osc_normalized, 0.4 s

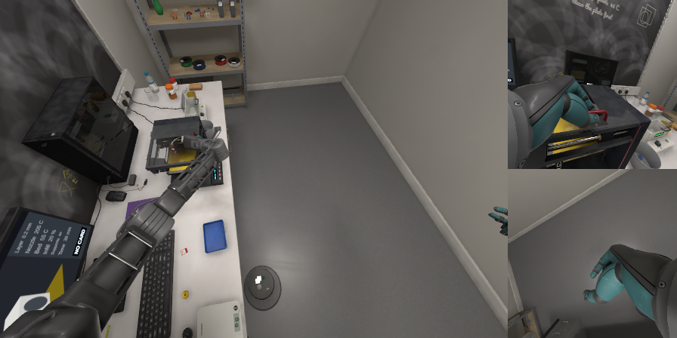R 467 -677 475, 70 55 -46, -8 -58 -81, 17, tips 15 24 124, 15 69 125, 6 43 75, -10 40 66. L 718 389 327, 68 39 -63, 29 -92 -26, 0, tips 15 -38 125, 16 -53 126, 6 -44 74, -10 -40 66. Base. Camera 225 10 973, 49 8 -87, 16 -99 0

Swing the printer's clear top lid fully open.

[0.000, 0.000, 0.000, 0.000, 0.000, 0.000, 0.65, 0.000, 0.000, 0.000, 0.000, 0.000, 0.000, 0.000, 0.000, 0.000, 0.000, 0.000, 0.000, -0.005, 0.013, 0.071, -0.054, -0.019, 0.013, 1.00, 0.037, -0.227, -0.144, 0.058, 0.245, -0.165, 0.001, -0.001, -0.017, 0.000, 0.000, -0.015, 0.000, 0.000, 0.000]
